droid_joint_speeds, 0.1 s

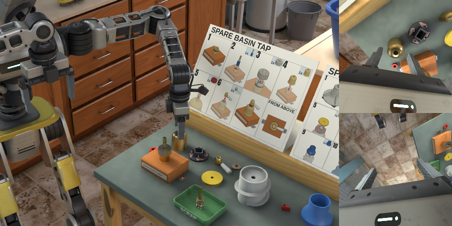R joints 121 16 -86 98 -59 98 -95, 341 -6 341, 0 0 -100, 0 100 0, 110. L joints 85 91 -98 114 84 -77 -93, 330 424 71, 0 0 -100, 89 -46 0, 68. Torso joints 395. Base. Camera 1459 -408 1052, -69 48 -55, 57 82 0

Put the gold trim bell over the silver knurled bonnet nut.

[0.00, 0.00, 0.00, 0.00, 0.00, 0.00, 0.00, 0.00, -0.23, -0.10, -0.14, -0.13, -0.14, 0.35, 0.02, 0.38, 0.000, 0.000, 0.000, 0.00]
